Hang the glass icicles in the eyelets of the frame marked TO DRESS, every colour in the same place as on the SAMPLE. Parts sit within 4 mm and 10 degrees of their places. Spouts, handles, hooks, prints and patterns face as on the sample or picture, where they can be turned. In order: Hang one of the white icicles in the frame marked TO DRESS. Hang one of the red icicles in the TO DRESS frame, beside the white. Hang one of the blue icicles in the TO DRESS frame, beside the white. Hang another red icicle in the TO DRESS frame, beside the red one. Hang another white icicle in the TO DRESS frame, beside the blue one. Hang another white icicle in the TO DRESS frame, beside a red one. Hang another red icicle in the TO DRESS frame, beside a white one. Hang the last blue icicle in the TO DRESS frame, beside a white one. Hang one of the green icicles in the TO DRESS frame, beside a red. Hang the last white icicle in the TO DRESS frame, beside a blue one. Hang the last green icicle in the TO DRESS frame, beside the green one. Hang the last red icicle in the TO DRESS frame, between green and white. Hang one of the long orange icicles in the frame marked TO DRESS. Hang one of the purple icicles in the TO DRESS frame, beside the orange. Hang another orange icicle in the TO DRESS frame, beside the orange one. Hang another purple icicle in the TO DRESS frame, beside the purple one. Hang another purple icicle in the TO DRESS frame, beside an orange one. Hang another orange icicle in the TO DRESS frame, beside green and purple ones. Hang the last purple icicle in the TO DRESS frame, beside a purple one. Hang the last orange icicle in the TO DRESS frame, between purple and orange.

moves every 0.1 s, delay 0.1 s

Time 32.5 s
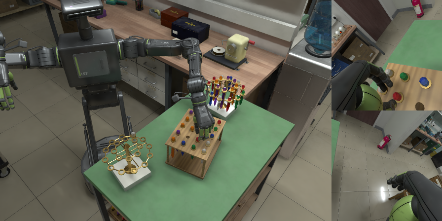C543 R353663446500600500525500403096t515488623i521606624m504606625r487607622l472604602e287656494 L539719445500600500466500594023t515472624i524434625m506434625r490460566l478461559e533668545

L497507500
L498510501
L499512501t500495500i500505500m500505500
L499511502
L499506501i500505500m500505500
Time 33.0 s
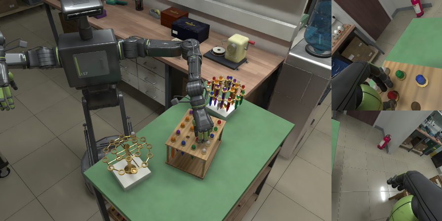C543 R353663446500600500525500403096t515488623i521606624m504606625r487607622l472604602e287656494 L539724445500600500466500594019t515470624i524436625m506436625r490460566l478461559e533669545

L500502501t500496500i500505500m500505500
Lt500496500i500505500m500505500
Lt500501500i500505500m500505500
Lt500497499i499501499m500501499
Lt501493498i499502499m500502498r500500498l500499498
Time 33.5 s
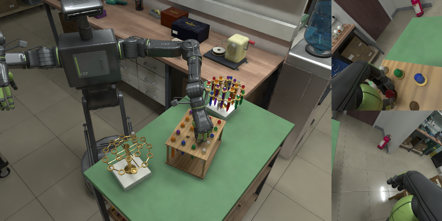C543 R353663446500600500525500403096t515488623i521606624m504606625r487607622l472604602e287656494 L539726445500600500466500594011t515469625i524442626m506442626r490460566l478461559e534670545

Li499501499r500500497l501500497
L499499501t501492498i500503499m500503499
Lr500500497l501499498
L499495501r500500497l500500498
L500488501
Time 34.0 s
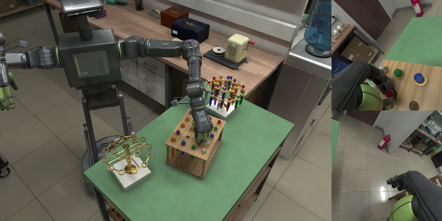C543 R353663446500600500525500403096t515488623i521606624m504606625r487607622l472604602e288656494 L538726445500600500466500594010t515466624i524441625m506442626r490460562l479460556e534670545

L500476501r500499498l500499498
L499462501
L497452502
L494448502500501500500r500499499e497483497
L488453502500503500500e496482496
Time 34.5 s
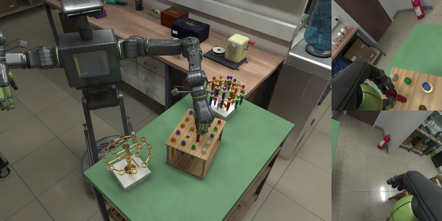C543 R353663446500600500525500403096t515488623i521606624m504606625r487607622l472604602e287656494 L538708445500600500466500594010t515466624i524441625m506442626r490459560l479459554e533666545

L481461501500505500500
L471474502500507500500
L461484503500509500500
L454492504500511500500
L449497504500512500500e498495496
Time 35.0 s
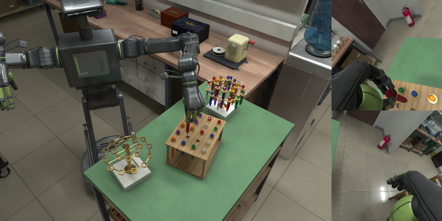C543 R353663446500600500525500403096t515488623i521606624m504606625r487607622l472604602e287656495 L524693446500600500478501598010t515466624i524441625m506442626r490458559l479459554e532660544

L447499504500512500500e497494494
L447499503500513500500e496494491
L447499503501513500500e495495488
L446499504500513500500e494494486
L447499504500513501500e493494485
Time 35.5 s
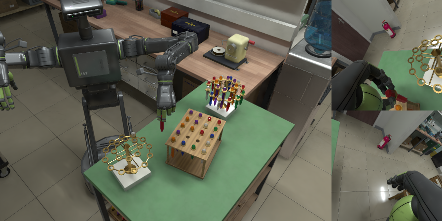C543 R353664446500600500525500403096t515488623i521606624m504606625r487607622l472604602e287656495 L495693448501600500501500600010t515466624i524441625m506442626r490458559l479459554e530657541

L447499504500513501500e491493482
L448499504500512500500e489492480
L448499504500512500500e488492479
L451501504500512500500e488494479
L457506503500511500500e488496480
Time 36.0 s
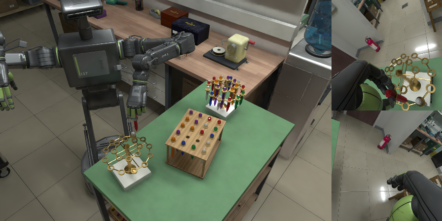C543 R353664446500600500525500403096t515488623i521606624m504606625r487607622l472604602e287656495 L466693449501600500525500597010t515466624i524441625m506442626r490458559l479459554e525653531

L465512503500509500500
L475517503500506501500
L485517502500504501500
L493513502
L498507502
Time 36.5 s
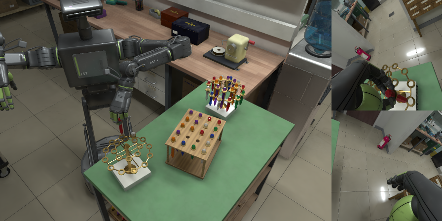C543 R353664446500600500525500403096t515488623i521606624m504606625r487607622l472604602e287656494 L452701450500600500537500593010t515466624i524441625m506442626r490458559l479459554e520653523

L500502501
hold
hold
L500500502
L500503502
L500504501
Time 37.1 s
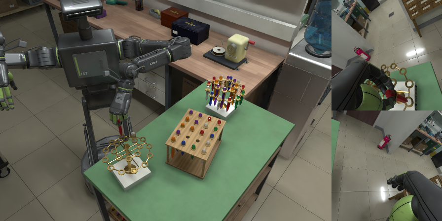C543 R353664446500600500525500403096t515488623i521606624m504606625r487607622l472604602e287656495 L451702450500600500537500593010t515466624i524441625m506442626r490458559l479459554e520654522

L501505501
L501506501
L501508502
L500512502
L501518502
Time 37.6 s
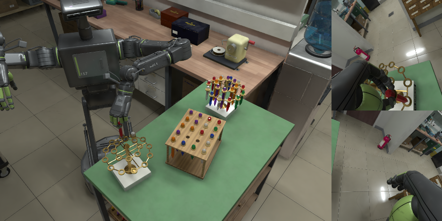C543 R353664446500600500525500403096t515488623i521606624m504606625r487607622l472604602e287656495 L451706450500600500537500593010t515466624i524441625m506442626r490458559l479459554e520656522

L502524501e501507498
L502529501
L501527502
L501522502
L501514502
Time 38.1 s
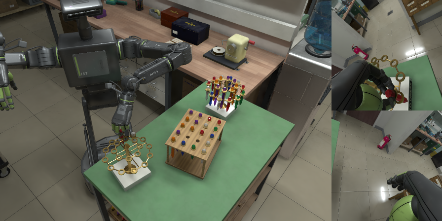C543 R353664446500600500525500403096t515488623i521606624m504606625r487607622l472604602e287656495 L451720451500600500537500593010t515466624i524441625m506442626r490458559l479459554e521661520

L500508502t501495499
L501503501t500498500i500501500m500501500
Lt500501500i500499500m500499500
Lt500503500i500496500m500496500
Lt500505500i500494500m500494500
